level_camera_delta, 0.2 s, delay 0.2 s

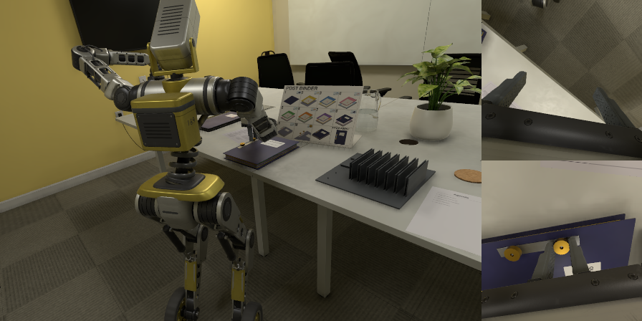R 14 498 1400, 1 100 0, 68 0 73, 23. L -410 273 1382, 0 100 0, -95 0 32, 110. Base. Camera 548, -4 40 91, 99 10 0

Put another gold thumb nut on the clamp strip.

R498500501501504500514 L500500500 B500500500
